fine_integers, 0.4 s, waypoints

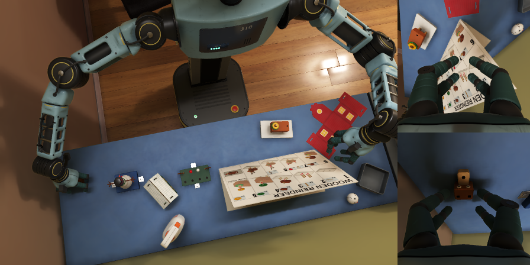R 449 -649 769, 29 -2 -96, 10 100 1, 46, tips 19 -32 131, 19 31 131, -19 31 131, -19 -31 131. L 515 283 971, 16 -22 -96, 86 51 3, 17, tips 18 17 131, 19 -16 131, -19 -17 131, -19 16 131. Base. Camera 529 -186 1869, -18 4 -98, 19 98 0
44851,-64928,76865,1412,28393,-77,4631,1858,-3160,13102,1857,3091,13114,-1857,3109,13064,-1857,-3119,13061,51517,28282,97105,14254,25084,-1631,1701,1835,1677,13088,1857,-1644,13113,-1857,-1660,13130,-1857,1591,13106,0,0,0

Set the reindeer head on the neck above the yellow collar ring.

44847,-64941,76686,1415,28397,-86,4073,1858,-2660,13102,1857,2591,13114,-1857,2709,13064,-1857,-2719,13061,51510,28281,97108,14248,25075,-1644,1683,1832,1682,13085,1857,-1644,13139,-1857,-1671,13128,-1857,1691,13116,-1,1,0
